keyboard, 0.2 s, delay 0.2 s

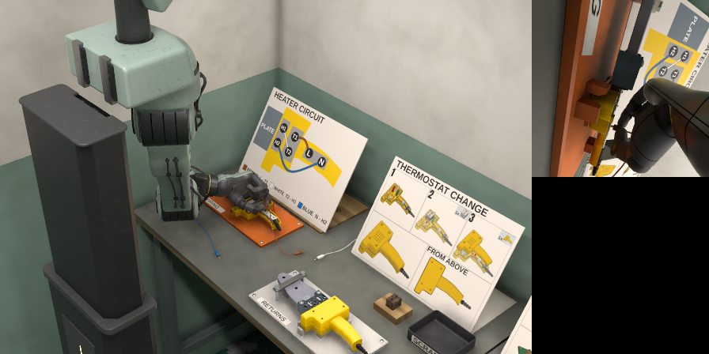R -2 1334 1870, 81 36 -46, 52 -7 85, 0, tips 22 45 128, 25 66 131, 8 54 76, -14 52 67. Camera 1396, 0 55 84, 100 1 0

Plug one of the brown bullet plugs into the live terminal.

> f1
